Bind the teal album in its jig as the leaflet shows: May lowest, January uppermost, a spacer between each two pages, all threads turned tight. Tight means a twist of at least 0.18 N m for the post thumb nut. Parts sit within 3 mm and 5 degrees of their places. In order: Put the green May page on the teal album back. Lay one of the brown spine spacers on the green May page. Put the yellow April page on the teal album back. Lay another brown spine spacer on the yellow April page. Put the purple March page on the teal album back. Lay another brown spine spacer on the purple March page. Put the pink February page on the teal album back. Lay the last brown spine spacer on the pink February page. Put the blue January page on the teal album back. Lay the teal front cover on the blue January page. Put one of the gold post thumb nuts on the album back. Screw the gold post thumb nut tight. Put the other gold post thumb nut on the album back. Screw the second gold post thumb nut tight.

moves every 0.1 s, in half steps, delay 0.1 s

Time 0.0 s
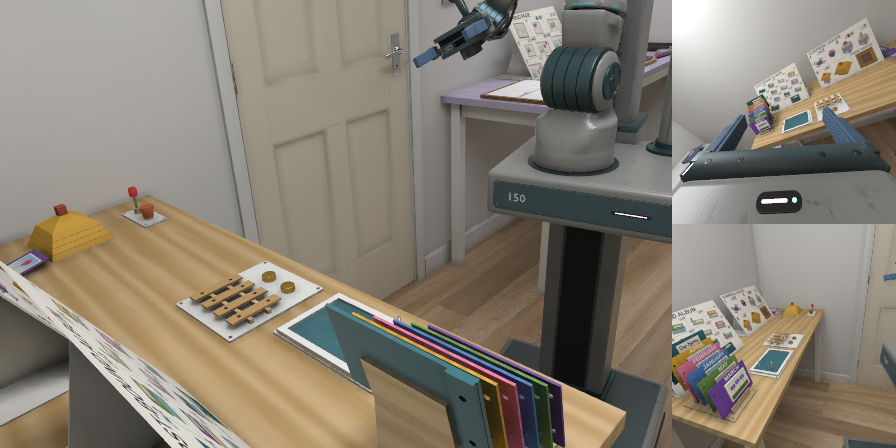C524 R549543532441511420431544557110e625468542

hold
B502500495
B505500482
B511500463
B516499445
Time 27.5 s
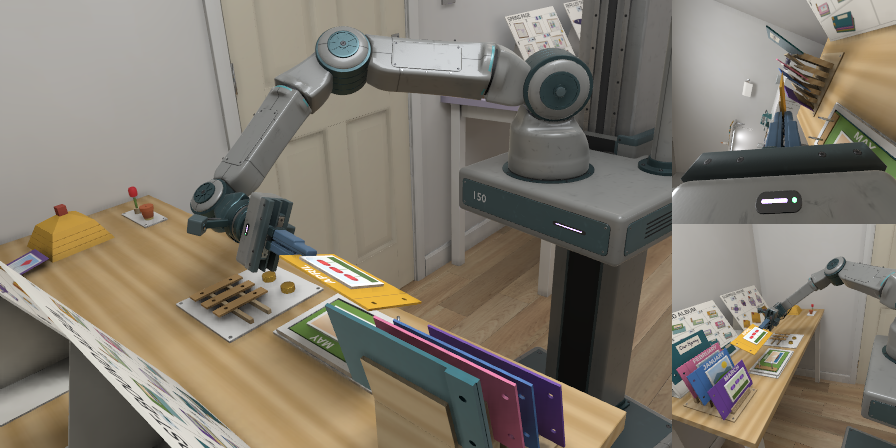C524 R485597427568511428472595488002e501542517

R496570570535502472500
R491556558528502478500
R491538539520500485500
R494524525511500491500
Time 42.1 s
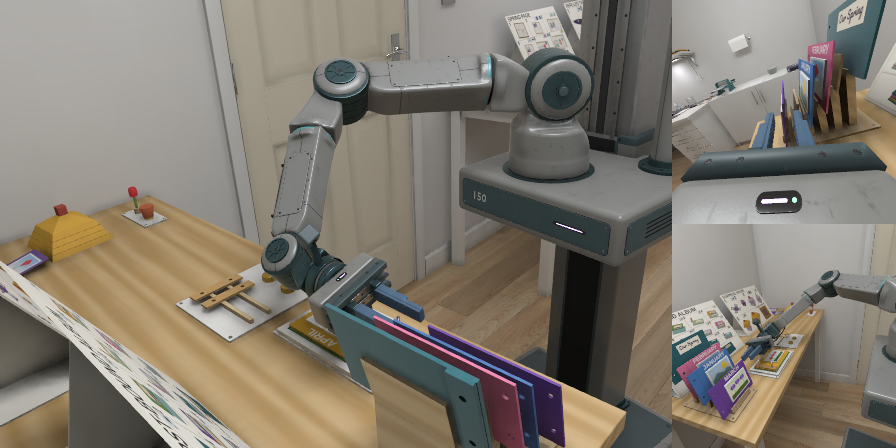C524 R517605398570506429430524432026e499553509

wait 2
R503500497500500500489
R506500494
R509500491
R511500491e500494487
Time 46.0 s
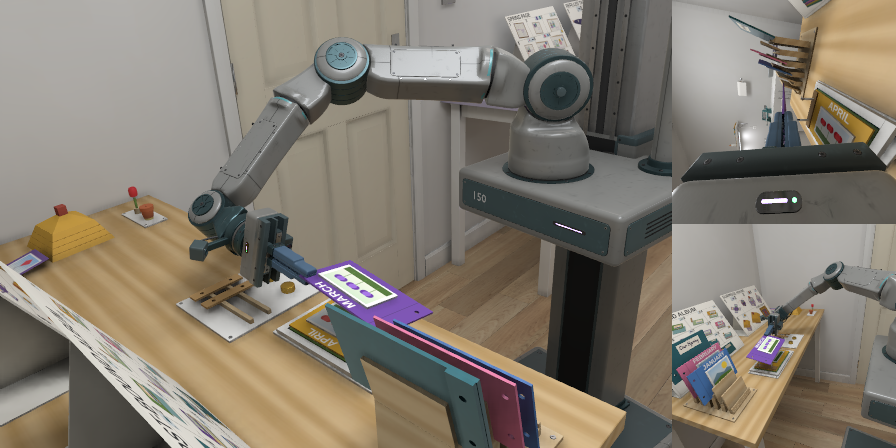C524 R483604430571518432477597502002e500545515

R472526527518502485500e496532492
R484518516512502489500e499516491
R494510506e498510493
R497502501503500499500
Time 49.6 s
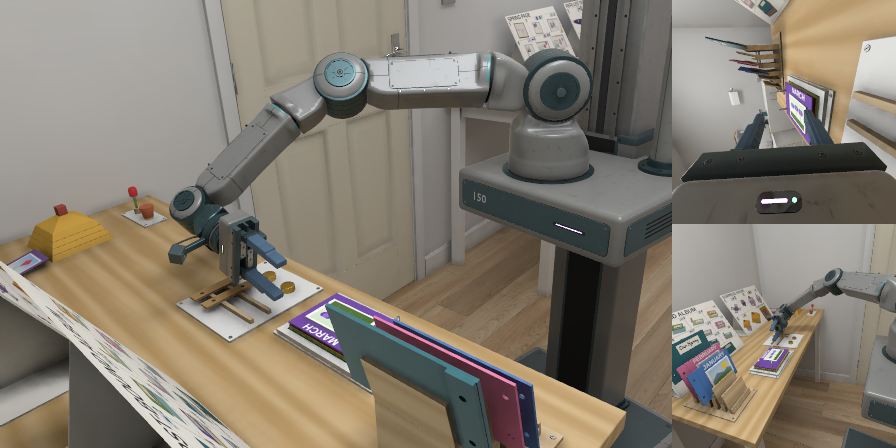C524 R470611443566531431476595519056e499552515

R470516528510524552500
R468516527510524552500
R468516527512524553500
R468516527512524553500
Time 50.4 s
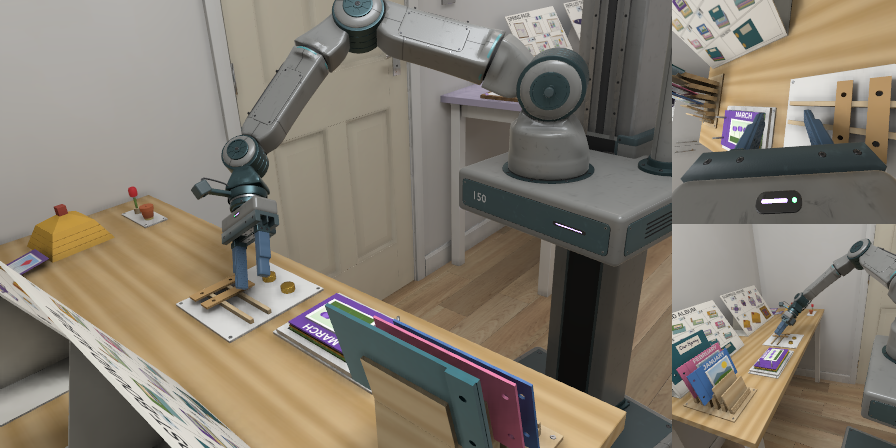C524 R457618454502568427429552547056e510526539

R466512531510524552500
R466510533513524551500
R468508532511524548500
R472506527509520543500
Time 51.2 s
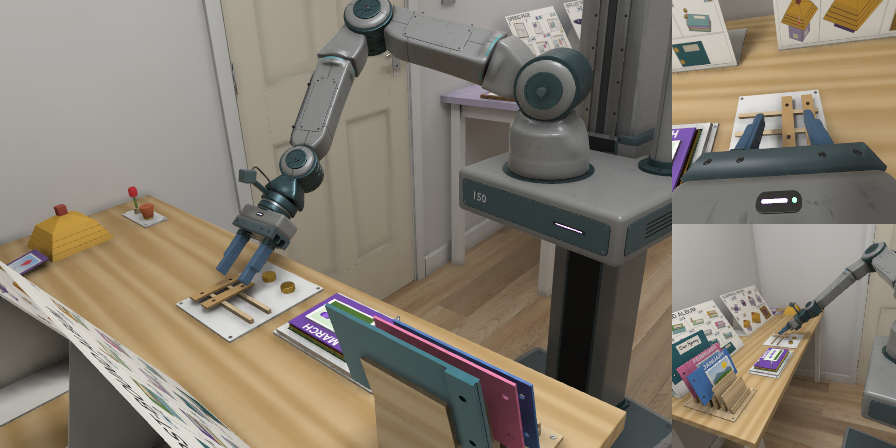C524 R446620464444559442429501570056e516530555

R497500501
hold
hold
hold
R498504499500500500472
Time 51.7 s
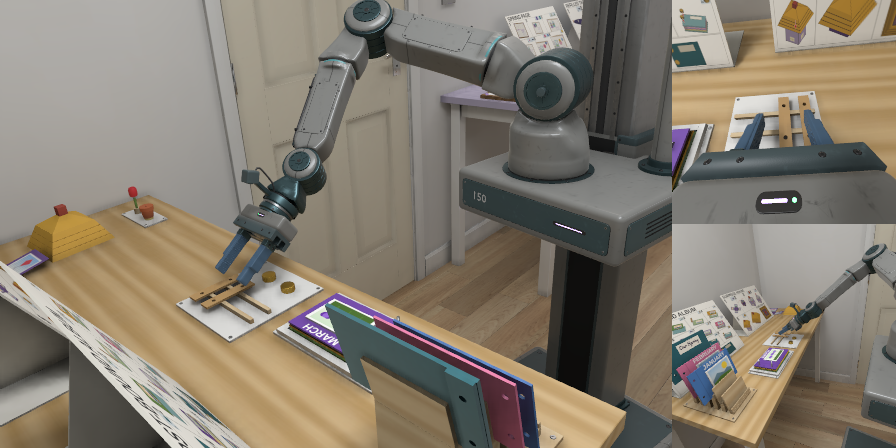C524 R445620464441558443430499571056e516531556

R497506497
R495510496
R493510496
R493512496
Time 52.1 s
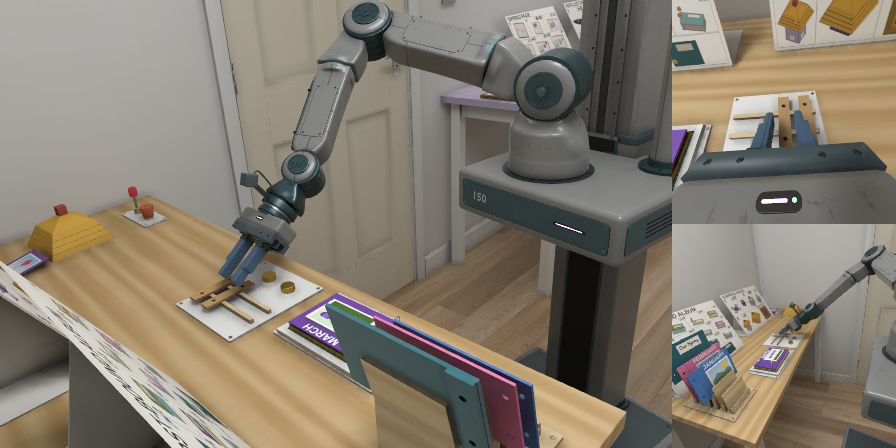C524 R444622464441557443430499571028e515533555

R494512494500502500500
R496512494
R496512494
R495514496
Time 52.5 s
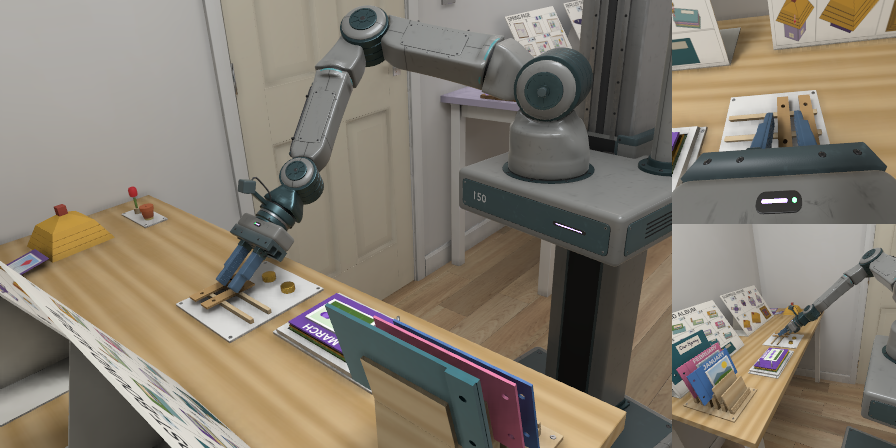C524 R443624463441557443431499572028e514535554

R495516496
R497512497
hold
hold
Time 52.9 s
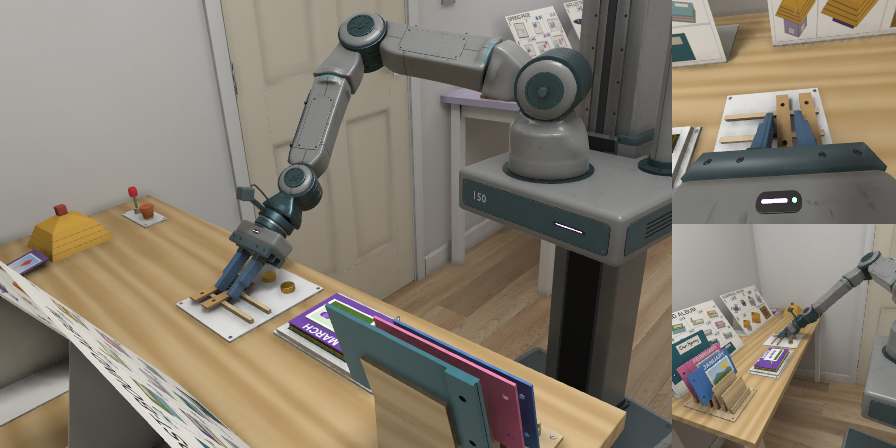C524 R442627462441557443431499572028e513538553

hold
R500498500500500500472
hold
R500500500
hold
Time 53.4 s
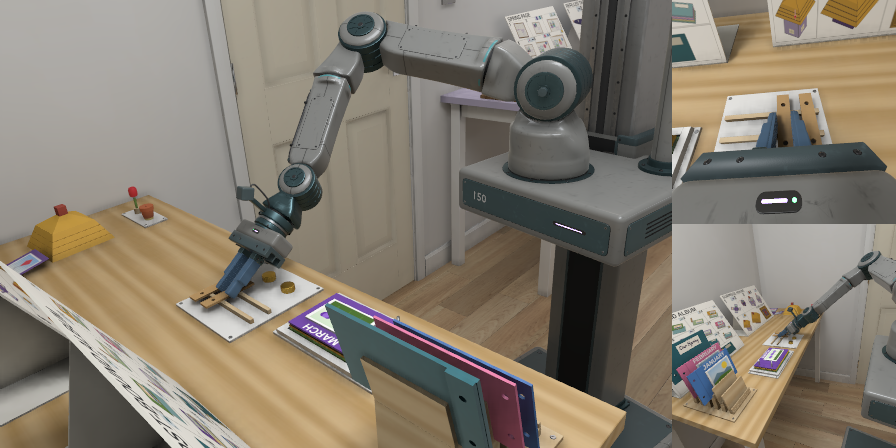C524 R442627462441557443431499572019e513538553

R500492500
R500478500
R506458496
R516436489e514430484
R536436474
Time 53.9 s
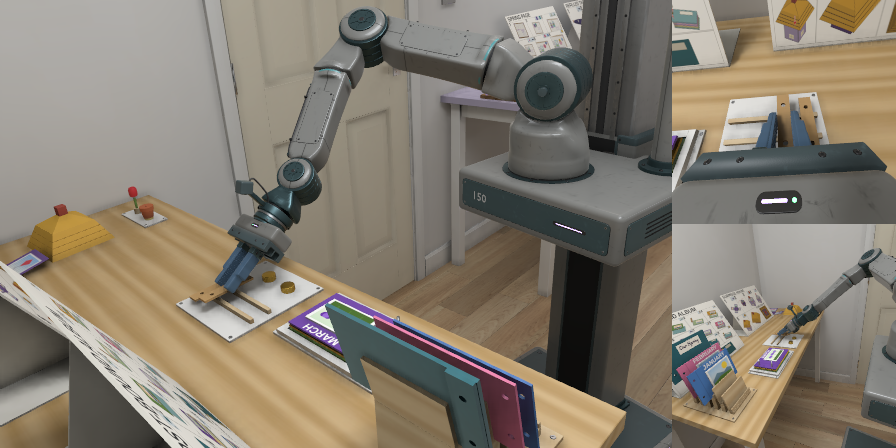C524 R443621461441557443431499572019e514530552

R564458454
R583482441
R590492437
R590494437e489480458
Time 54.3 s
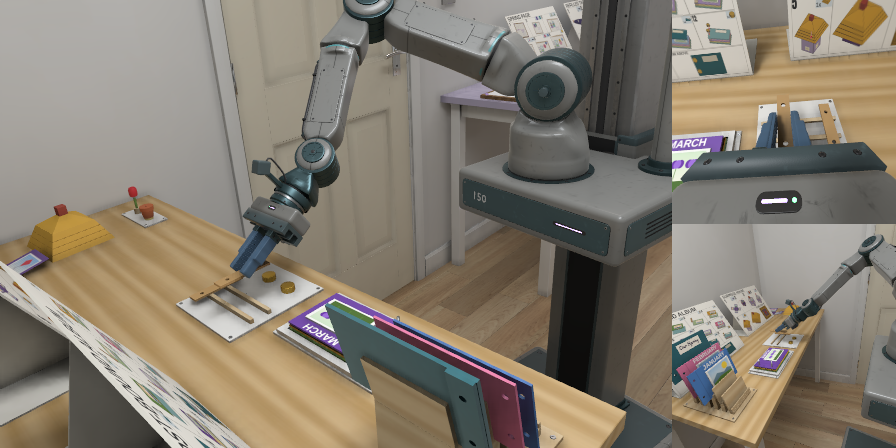C524 R454613454441557444431499572019e515523548

R590496437e487482451
R590494437e484486446
R590496437e482494446
R590494437500498500500e481498437
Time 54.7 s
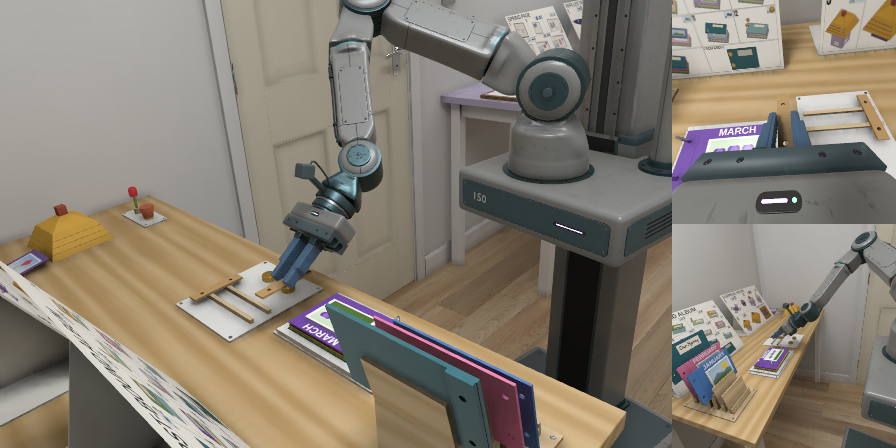C524 R475612439441557443431499572019e512519536

R591496436
R590496437
R589498437e481508418
R577504441
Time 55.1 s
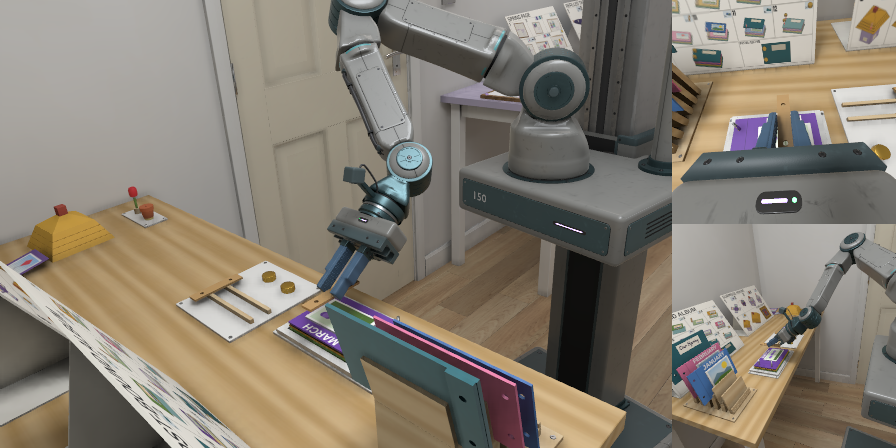C524 R494611426441557443430499571019e508520521

R564514448503500499500
R545520460
R528516473
R515510486
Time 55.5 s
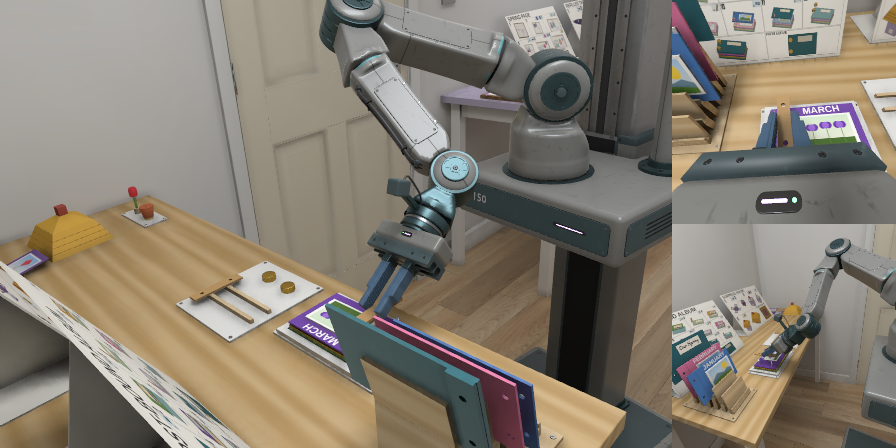C524 R506613417441558443430499571019e505525508

R506504494
hold
hold
R500500500
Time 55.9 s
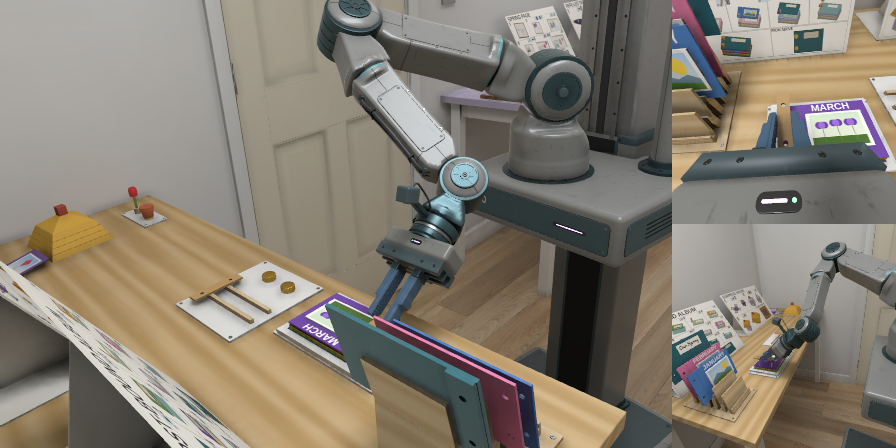C524 R507614415441558443430499571019e504526507

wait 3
R500504500
R502510501497500501500e496510492
R502514501
R502516501
R500520500
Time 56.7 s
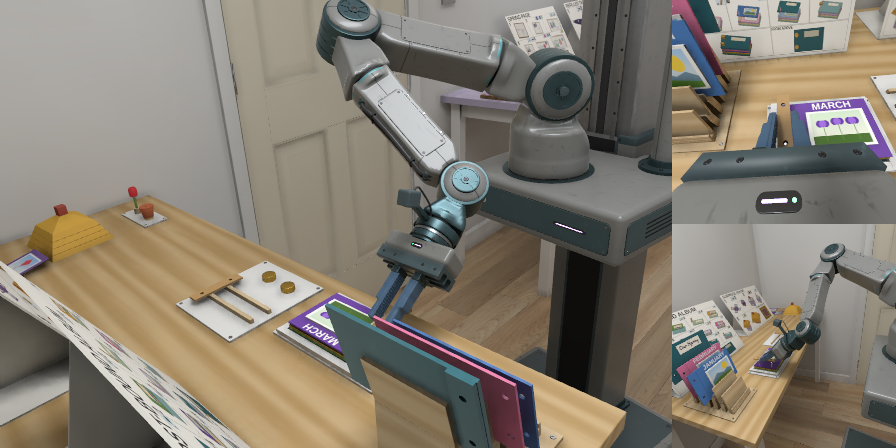C524 R507616415441557443430500571019e503529506

R500524500
R500526500
R500524500
R499516502
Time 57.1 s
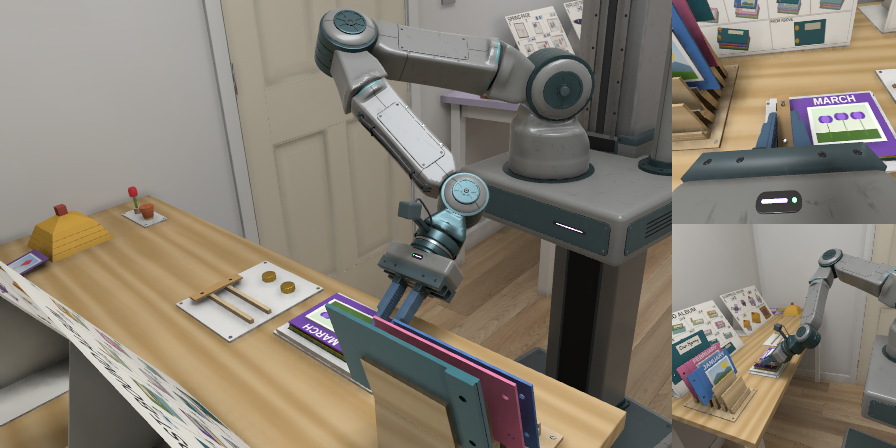C524 R507620415441557443430500571019e502533506

hold
hold
R500498500
hold
hold
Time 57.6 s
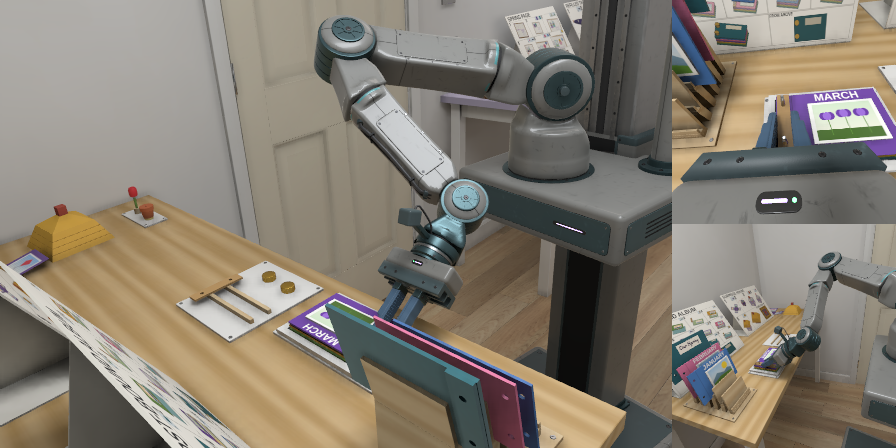C524 R507622415441557443430500571019e502535505

R500500500500500500510
R500500500500502500507
hold
R500500500500500500500
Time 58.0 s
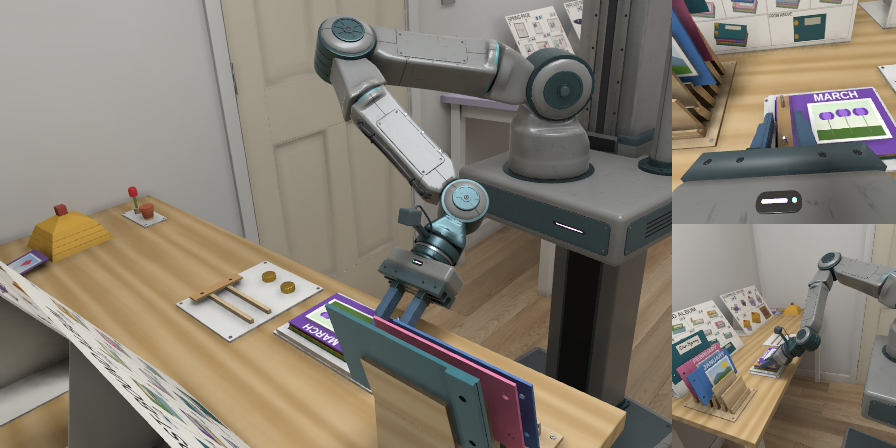C524 R507622415441557443431500572026e502535505

R500492500
R500478500e508472501
R501456496501496498500
R501436492499490496500
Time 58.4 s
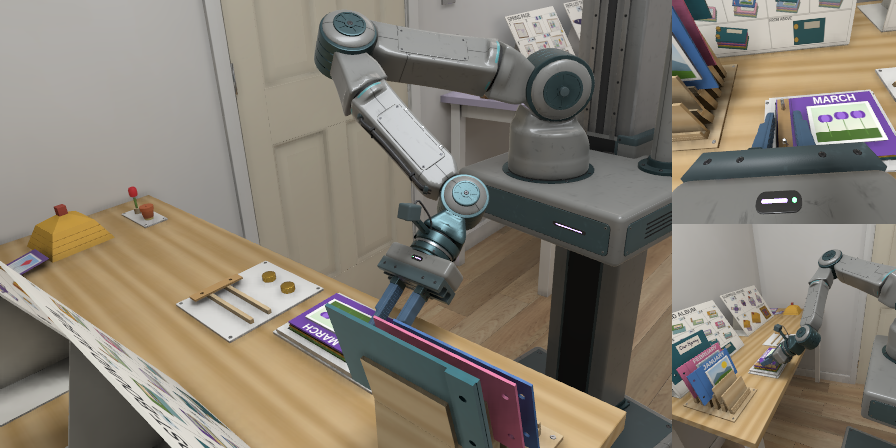C524 R507620415441557443430500572026e502533505

R497436482496478492500
R496460467494462487500e519458557
R495482458492450485500e511482556
R496490456493444483500
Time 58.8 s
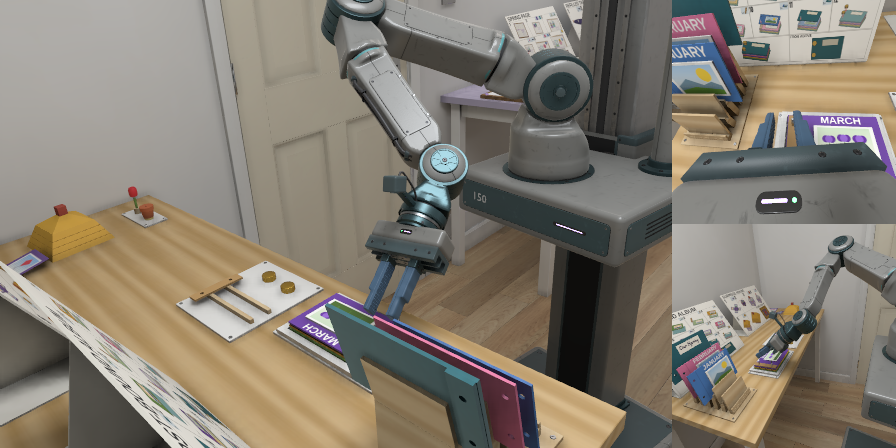C524 R507609409461559429415508553026e507521516

R498490457491442484500
R498488457489442484500
R497488459487444483500
R496488461484446484500
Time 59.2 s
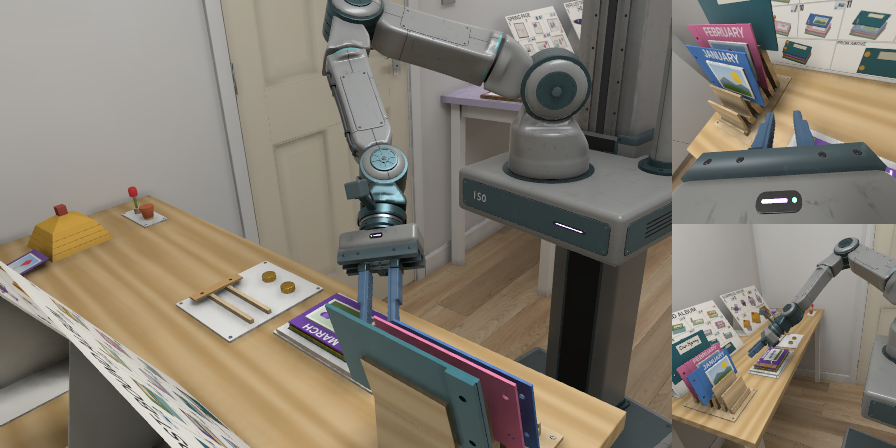C524 R506607401499556417403520515026e506525522

R496488461480448485500
R496486463475450485500
R496484463471452486500
R497484465467454485500e480602464
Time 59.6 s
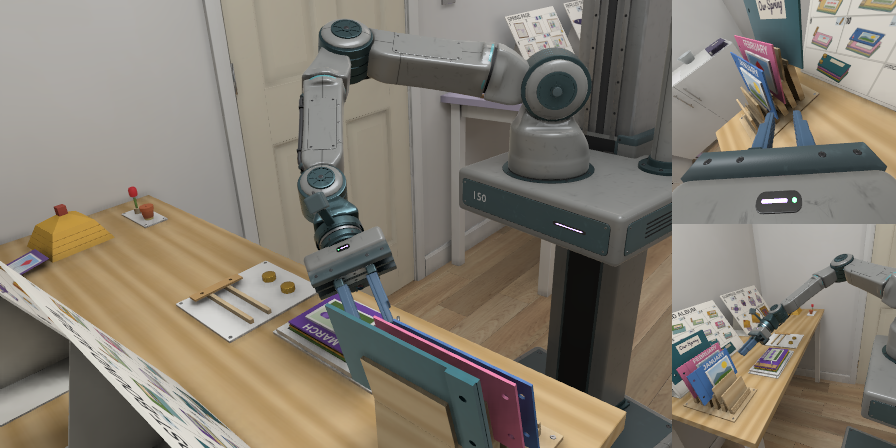C524 R505604393534541415407529477026e501543520

R497482465463458485500e487562437
R494480466459462484500e494530411
R494480468460466487500e499516396
R496484473466472489500e505510398
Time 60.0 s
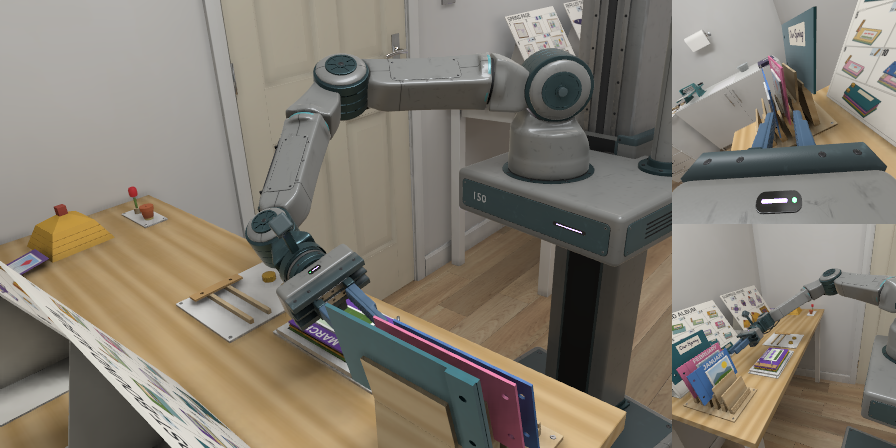C524 R504601387558517420420529448026e499551509

R497486482475478492500e508506418
R499490489483486494500e507506441
R498496493491492497500e505508466
R499498496
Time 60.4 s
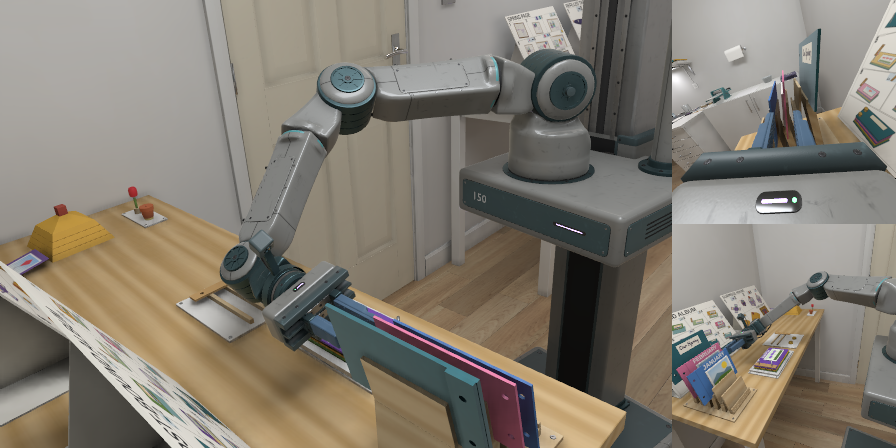C524 R503599383570501428430523432026e500553490

hold
hold
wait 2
R503500499500500500489
R506500496
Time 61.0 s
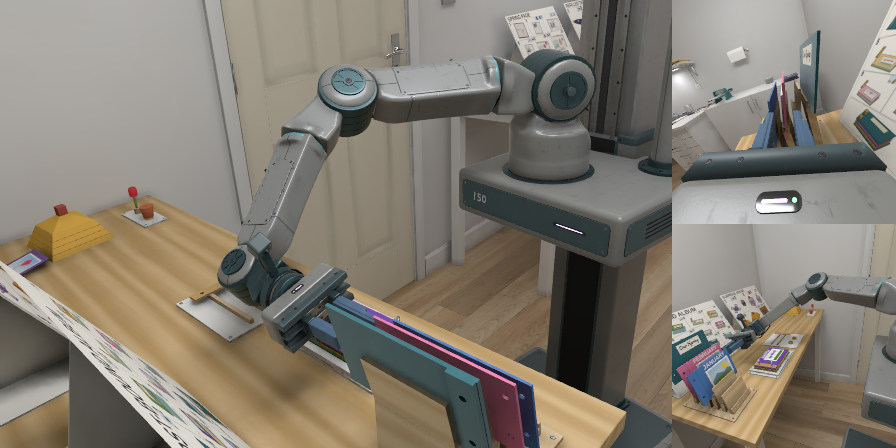C524 R503599383570501428430523432026e501553490

R506500494
R507500492501500498500
R507500492
R508502490
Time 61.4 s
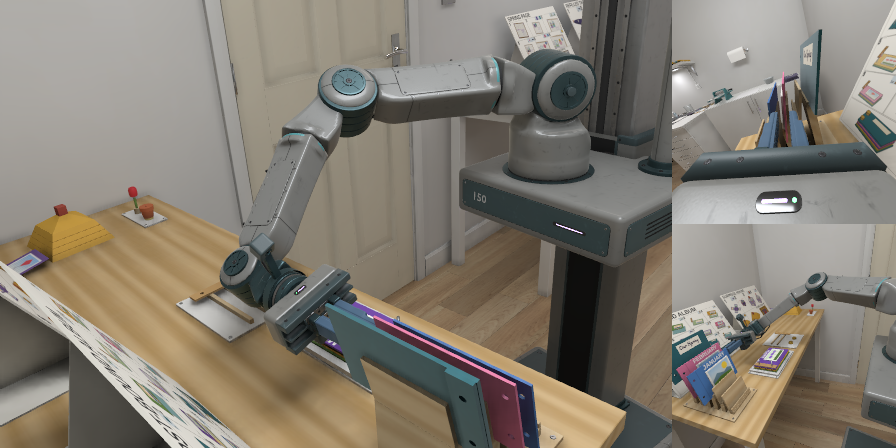C524 R504599382570500428430523432015e501554490

R510500489
R515500486502500501500
R516500484
R516500484e503494486
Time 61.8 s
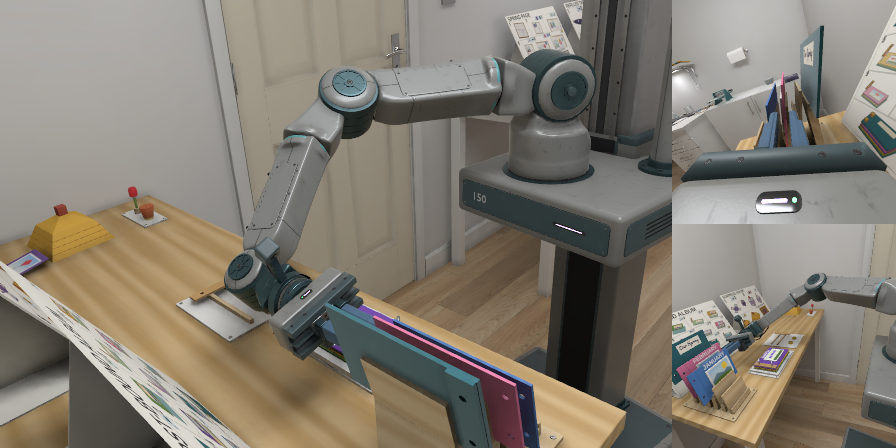C524 R507599379570501428430524432015e501553488

R509500491
hold
hold
R500500500
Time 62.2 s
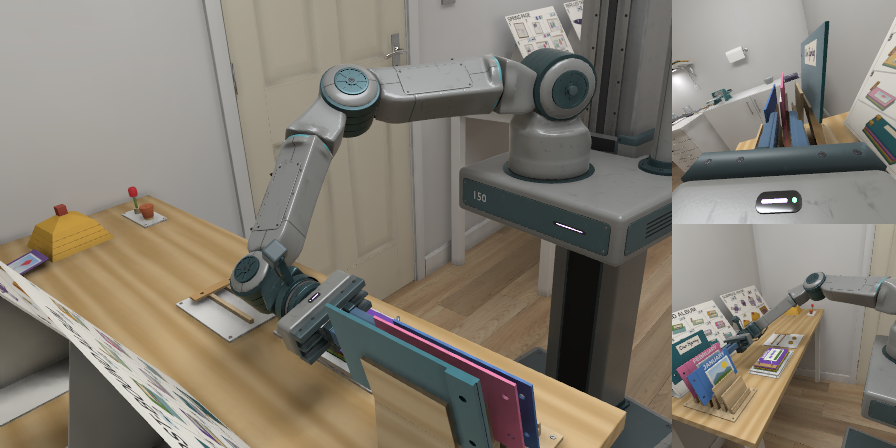C524 R508599378570501428430524432015e501553487

R500500500500500500485
hold
R500500500
hold
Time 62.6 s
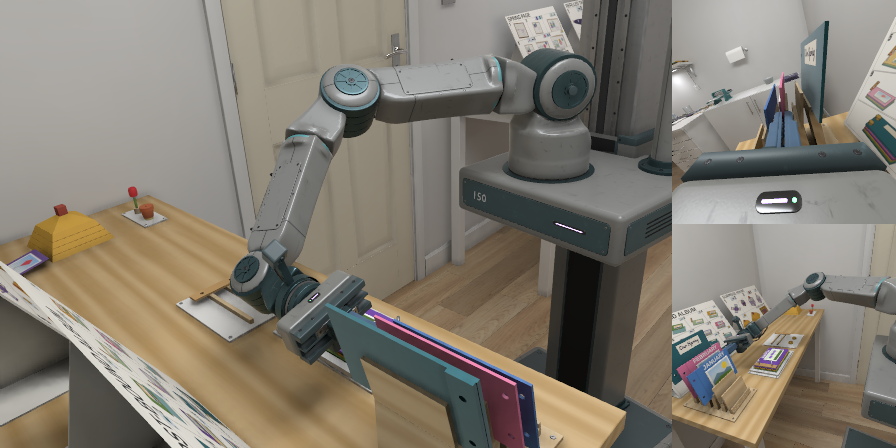C524 R508599378570501428430524433002e501553487

R500498500
R498486499
R491470501
R475446511
R459428522
